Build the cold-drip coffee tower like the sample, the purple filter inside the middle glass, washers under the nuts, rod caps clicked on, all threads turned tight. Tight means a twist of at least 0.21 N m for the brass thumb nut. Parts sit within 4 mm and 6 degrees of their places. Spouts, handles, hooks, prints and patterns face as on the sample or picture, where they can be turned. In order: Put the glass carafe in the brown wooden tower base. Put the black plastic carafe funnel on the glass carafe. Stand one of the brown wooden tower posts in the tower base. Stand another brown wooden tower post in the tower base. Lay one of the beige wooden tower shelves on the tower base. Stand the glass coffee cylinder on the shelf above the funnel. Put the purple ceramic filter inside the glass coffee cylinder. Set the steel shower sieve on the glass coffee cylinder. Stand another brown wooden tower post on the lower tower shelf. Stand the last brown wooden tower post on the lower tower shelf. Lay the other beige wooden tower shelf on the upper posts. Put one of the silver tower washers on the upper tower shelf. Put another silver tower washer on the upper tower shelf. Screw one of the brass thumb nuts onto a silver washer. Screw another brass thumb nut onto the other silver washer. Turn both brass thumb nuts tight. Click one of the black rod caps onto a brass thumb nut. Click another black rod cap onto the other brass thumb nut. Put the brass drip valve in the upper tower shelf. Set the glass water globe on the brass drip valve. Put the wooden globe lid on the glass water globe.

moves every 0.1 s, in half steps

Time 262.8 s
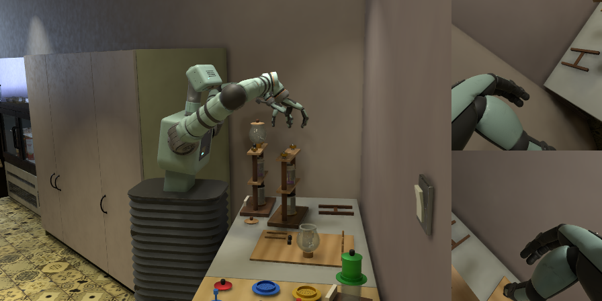C511 R570566727502600498598497482038t513514605i517564605m504564605e504530669 L569581837501600500410501543069t513501604i518420605m503421605e489542892

R498460498e491462506 L498460498e507466505
R498458498e493460505 L498458498e507466505
R498460498e493460505 L498458498e509466504
R498460498e493460505 L498458498e509468504
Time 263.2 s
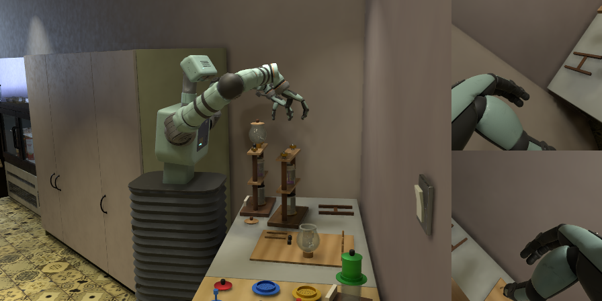C511 R570557727502600498598497482038t513514605i517564605m504564605e502521670 L569573837501600499410501543069t513501604i518420605m503421605e490534893

R500460498e495462505 L500460498e509468504
R499462496502500502500e495462505 L500460498e511470504
R499468496e495464505 L500466498e509470504
R500480498e499474504 L500476498e509478503
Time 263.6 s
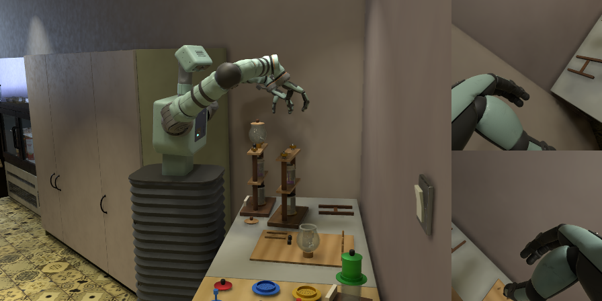C511 R570549727501600499598499482038t513514605i517564605m504564605e501512671 L569565837501600500410501543069t513501604i518420605m503421605e491527894

R500490498 L498490498500500502500e508492501
R500498498 L498498498
hold
hold
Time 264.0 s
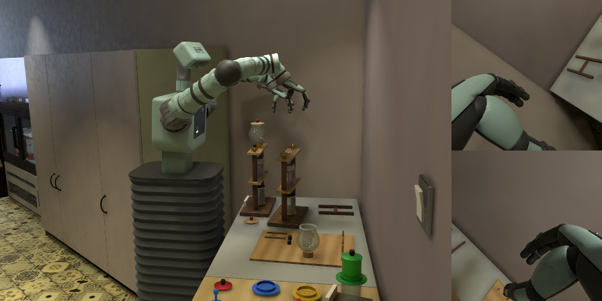C511 R571549727501600499598499482038t513514605i517564605m504564605e501511672 L569564837500600500410500543069t513501604i518420605m503421605e492526894

hold
B499500500
L496494499 B492496500
B480488500
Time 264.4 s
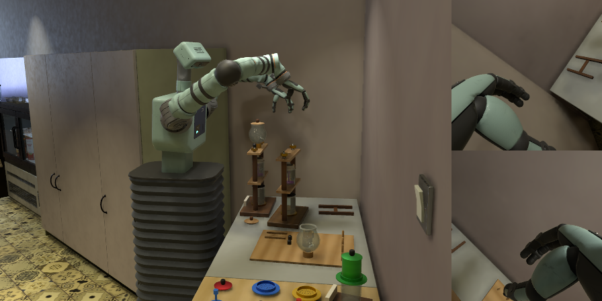C511 R570549727501600499598499482038t513514605i517564605m504564605e499511671 L569565837499600500410500543069t513501604i518420605m503421605e490526894

B467481501
B457476501
B453474501
B456475501
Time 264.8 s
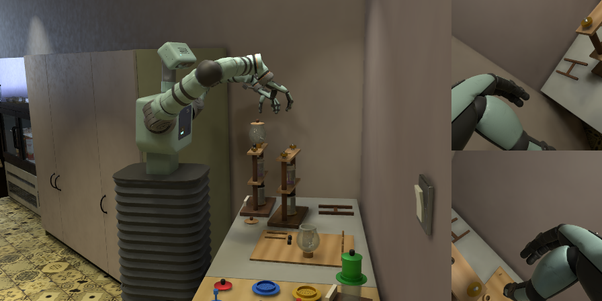C511 R549548720502600499598498482038t513514605i517564605m504564605e480510665 L548563831500600500410500543069t513501604i518420605m503421605e470525888

L507500503500500500500 B464480501
B476487500
L521508504 B490495500
R519504507498500502500
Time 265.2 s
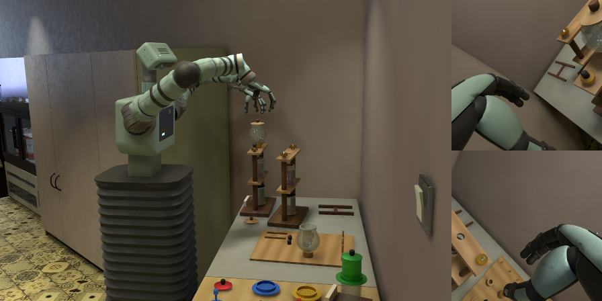C511 R536548716502600499598498482038t513514605i517564605m504564605e469511662 L535563827501600500410501543069t513501604i518420605m503421605e460527885

hold
hold
hold
hold
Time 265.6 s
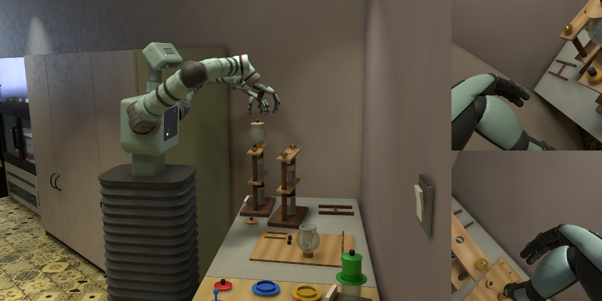C511 R540549718501600499598499482038t513514605i517564605m504564605e469511662 L538564828500600500410500543069t513501604i518420605m503421605e459526885

hold
R500498498
hold
hold
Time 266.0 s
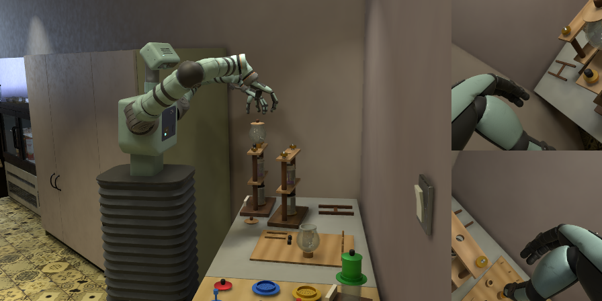C511 R538549717501600499598499483038t513514605i517564605m504564605e469511662 L537564827500600500410500543069t513501604i518420605m503421605e460526885

R502504500500492500500
R502510502500482500500
R507516503500472500500
R513522504502466500500
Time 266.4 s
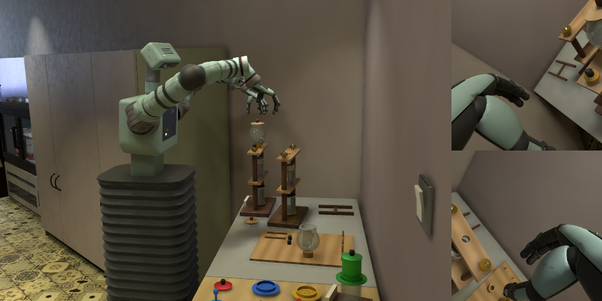C511 R540552718501600499600499495038t513514605i517564605m504564605e470515661 L537564828500600500410500543069t513501604i518420605m503421605e459526885

R517526503502464500500
R519528505500464500500
R517528505500462500500
R517526503502462500500
